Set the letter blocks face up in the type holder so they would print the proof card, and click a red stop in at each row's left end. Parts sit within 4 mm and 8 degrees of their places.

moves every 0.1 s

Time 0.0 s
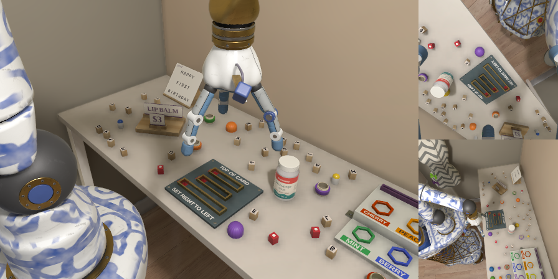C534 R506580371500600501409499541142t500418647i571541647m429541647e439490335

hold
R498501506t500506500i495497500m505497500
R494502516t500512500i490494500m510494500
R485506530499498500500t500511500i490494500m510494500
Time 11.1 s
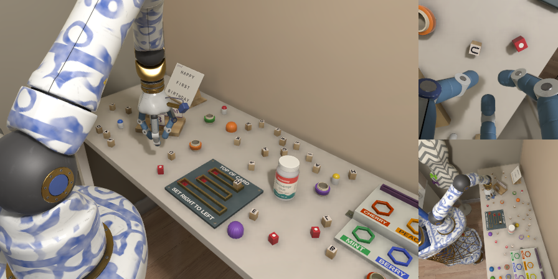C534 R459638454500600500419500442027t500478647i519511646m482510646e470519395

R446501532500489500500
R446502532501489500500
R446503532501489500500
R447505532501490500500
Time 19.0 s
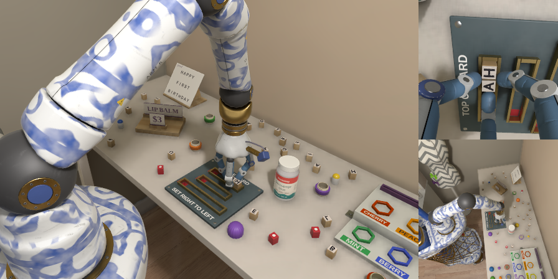C534 R513650423500600500404500471020t500482647i517510647m486508646e495523377

Rt500496500i503501500m496502501
Ri501500500m496502501
hold
R500498500
R500489500
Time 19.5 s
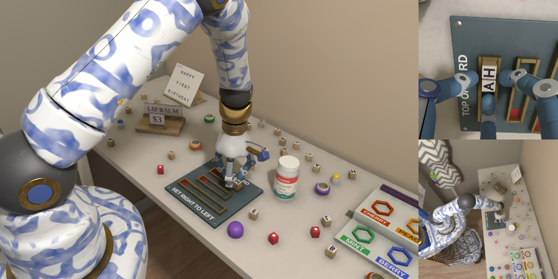C534 R513649423500600500404500471027t500478647i519511647m482511647e495523377

R502480503
R513478517
R525481533500499500500e504511509
R529492539
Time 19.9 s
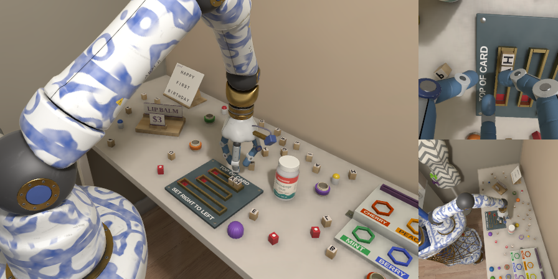C534 R518641431500600500405500470027t500478647i518511647m482511647e495523377

R526503535500498500500
R518508523500499500500
R509507513
R503504505
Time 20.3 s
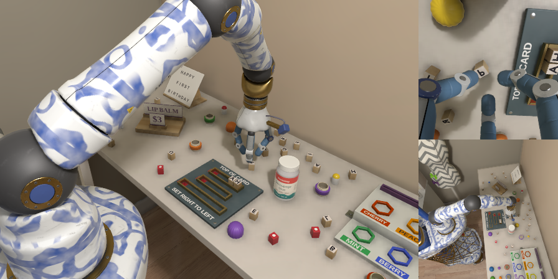C534 R526643442499600499405499469027t500478647i518511647m482511647e498533383

hold
hold
hold
R502506499
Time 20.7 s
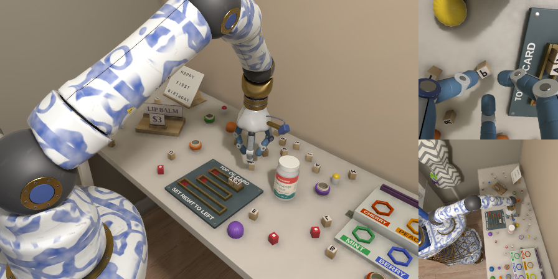C534 R527643442500600500405500469027t500478647i518511647m482511647e498533383

R504512499
R504517499
R502517500
R500514500
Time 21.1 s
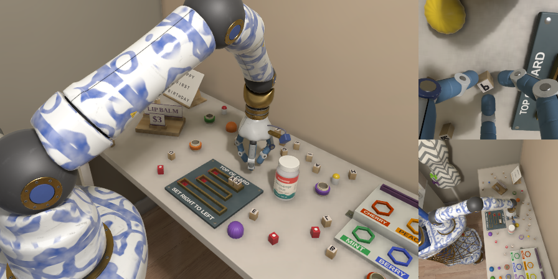C534 R528650442500600500405500469027t500478647i518511647m482511647e500537385

R500509500
hold
R500501500
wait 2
Rt500506500i495497500m505497500
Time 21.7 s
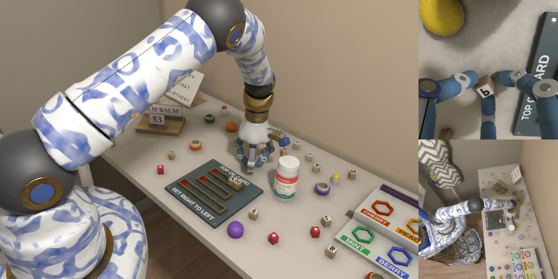C534 R528652442500600500405500469027t500478647i518510647m482511647e500539385

Rt500512500i490495500m510494500
Rt500504498i495497498m504498498
Rt500505497i492496496m507496496
R499494500m506494495
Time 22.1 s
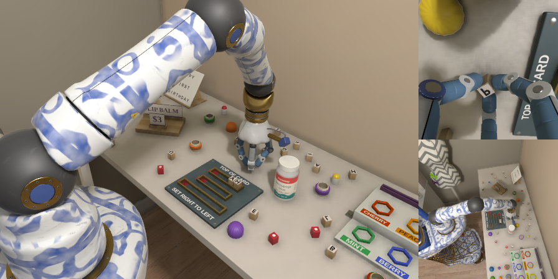C534 R528652442500600500405500469014t500484646i510506645m487509646e500539385

R500484500t500507498i495497498m507494497
R497479497500509500500
R491480493500527500500t500505499i498499500m504495499
R487484490500541500500
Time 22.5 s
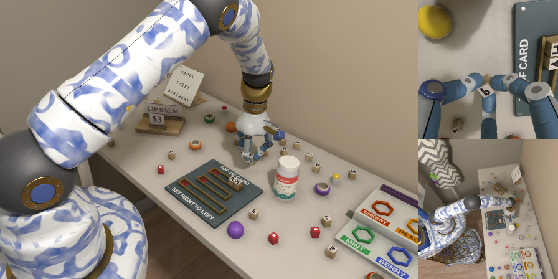C534 R525644440500600500400500495013t500484647i510506645m487509647e497532384

R486490489500548500500t500505498i497498499m505494497
R486494489499550500500t500506497i496497497m506493496
R486496489499550501500
R486497489500550501500
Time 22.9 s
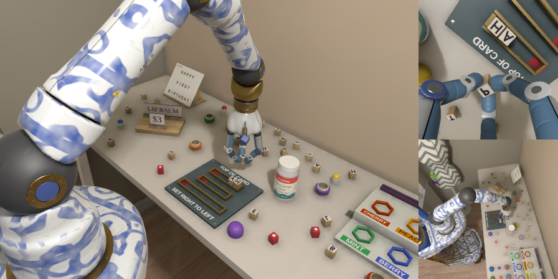C534 R520641436500600500418500557012t500484647i509506645m487508647e489524385

R486498489500551500500i497498498
R486498489499551500500
R486499489499550500500
R487501489500546500500
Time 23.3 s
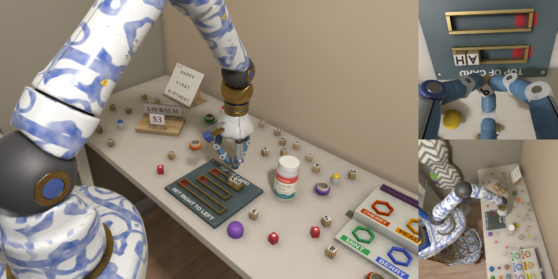C534 R513641430500600500488500599013t500484647i510506645m487508647e481519387

R488502491500541500500
R490503492499530500500
R493504494499517500500
R496503495500508500500
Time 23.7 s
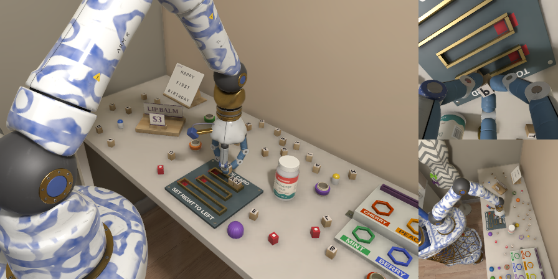C534 R509643427500600500526500596013t500484647i510506645m487508647e476518389

R498502498t500505498i499500500m504494497
hold
hold
Ri499499499
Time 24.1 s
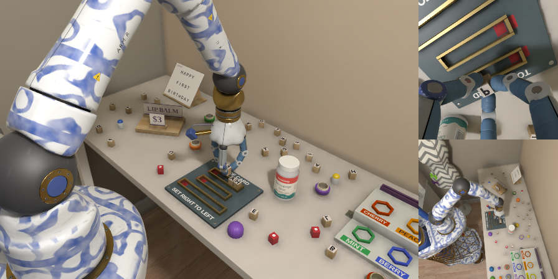C534 R509643427500600500527500596013t500484647i510506645m486508647e475517389

R500502501
R500508502500501500500
R500512501
R501512500
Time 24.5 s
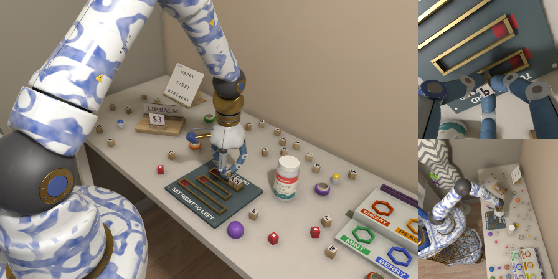C534 R509647427500600500528500596013t500484647i510506645m486508647e476519391

R502509499
R501506499
R500505499
R500504499
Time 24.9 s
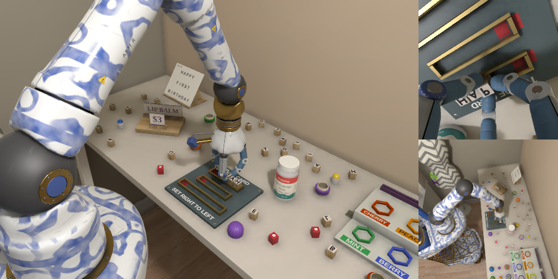C534 R509649427500600500528500596013t500484647i510506645m486508647e478521392

hold
hold
hold
R501500500
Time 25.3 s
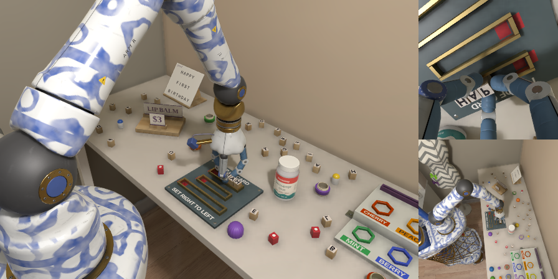C534 R510650427500600500528500596013t500484647i510506645m486508647e478522392

R501500499
R501500499
R501499499
hold
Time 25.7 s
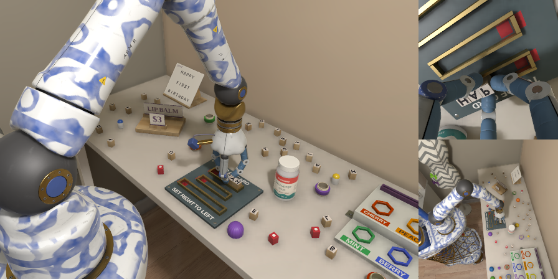C534 R510650426500600500528500596013t500484647i510506645m486508647e478522392

hold
hold
Rt500502499i499499500m502497499
Rt500501500i499500500m501500500
Rt500499500i501501500m499500500
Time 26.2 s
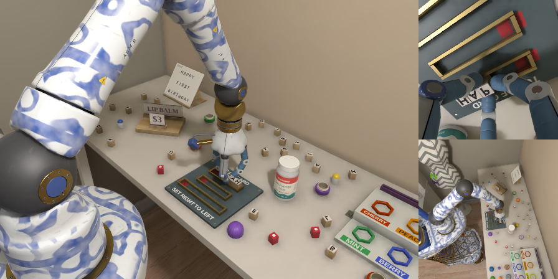C534 R510650426500600500528500596014t500484647i510506645m486509647e478522392

Rt500498500i502501500m498501500
Rt500498500i503501500
Rt500497500i503502500m497501500
Rt500497500i504502500m497501500
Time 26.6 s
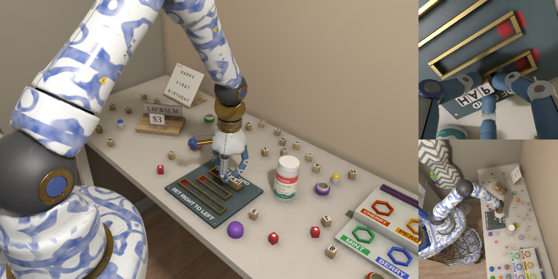C534 R510650426500600500528500596019t500481647i512507645m484510647e478522392

Ri504503501
R500500500i504502501
Ri503502501
R500495500
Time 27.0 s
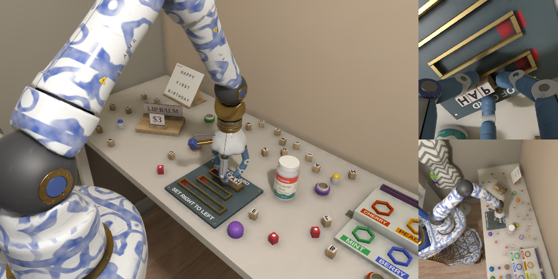C534 R510650426500600500528500596025t500479647i517510646m482511647e478522392

R500487500i502501501
R491480504
R475477512i501500500
R460480520500501500500
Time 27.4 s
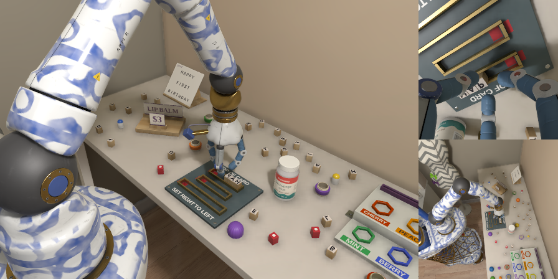C534 R505642429500600500528500596026t500479647i518511647m482511647e473517390

R451486524500502500500
R446492525500502500500
R445495526500503500500
R445497527
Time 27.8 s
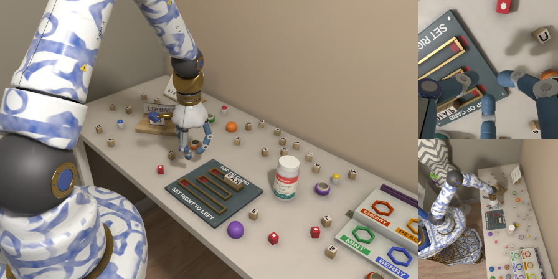C534 R483638439501600500532500595026t500479647i518510646m482511647e459514393

R445498527500502501500
R445499526500503501500
R445500526500503500500e466507512
R445502526500503500500e466510512
